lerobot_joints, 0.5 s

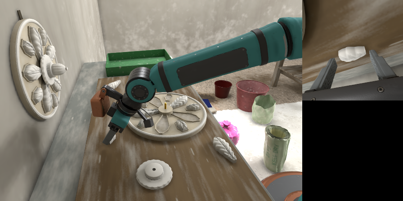R joints 4 10 99 -3 38 5, 865 -61 37, 53 -7 -84, 13 99 0, 66. Camera 700 495 488, 3 -86 -50, -100 -2 -4
{"j1.pos": 3.9, "j2.pos": 10.3, "j3.pos": 98.9, "j4.pos": -2.9, "j5.pos": 38.2, "j6.pos": 5.1, "grip.pos": 60}

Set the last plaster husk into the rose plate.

{"j1.pos": 3.9, "j2.pos": 10.4, "j3.pos": 99.1, "j4.pos": -3.0, "j5.pos": 37.6, "j6.pos": 5.2, "grip.pos": 27}
